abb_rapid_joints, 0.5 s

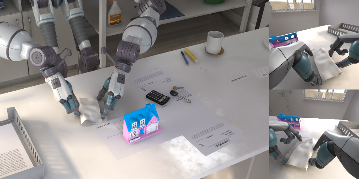R joints 79 54 -63 93 46 -44 72, 842 -284 19, 13 43 -89, 95 -31 -1, 21, tips 23 28 153, 23 85 154, 9 54 88. L joints 86 11 -63 67 56 -48 38, 874 -184 21, -16 -45 -88, -95 30 1, 68, tips 21 2 153, 22 -118 154, 8 -54 93. Torso joints 408. Camera 2104 -780 1106, -69 42 -59, 49 87 5
T_ROB_R: MoveAbsJ [78.7,54.4,-63.1,93.0,45.9,-43.8,71.5], vmax, fine, tool0;
T_ROB_R: g_MoveTo 20.6;
T_ROB_R: Set_thumb [23.0,28.4,152.9];
T_ROB_R: Set_index [22.7,84.6,153.9];
T_ROB_R: Set_middle [8.6,54.1,88.5];
T_ROB_L: MoveAbsJ [85.7,11.2,-63.1,67.2,55.6,-48.0,38.4], vmax, fine, tool0;
T_ROB_L: g_MoveTo 68.4;
T_ROB_L: Set_thumb [21.2,2.5,152.9];
T_ROB_L: Set_index [21.8,-118.3,153.8];
T_ROB_L: Set_middle [8.4,-54.3,92.9];
Set_torso [408.2];

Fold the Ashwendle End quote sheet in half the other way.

T_ROB_R: MoveAbsJ [78.5,54.2,-63.3,92.6,45.7,-43.6,71.5], vmax, fine, tool0;
T_ROB_R: g_MoveTo 0.0;
T_ROB_R: Set_thumb [22.6,47.0,150.3];
T_ROB_R: Set_index [25.5,67.6,151.7];
T_ROB_R: Set_middle [8.7,54.2,81.1];
T_ROB_L: MoveAbsJ [86.7,9.9,-62.7,62.7,62.6,-48.6,28.7], vmax, fine, tool0;
T_ROB_L: g_MoveTo 68.3;
T_ROB_L: Set_thumb [21.1,2.5,152.8];
T_ROB_L: Set_index [21.8,-117.3,154.8];
T_ROB_L: Set_middle [8.4,-55.0,92.9];
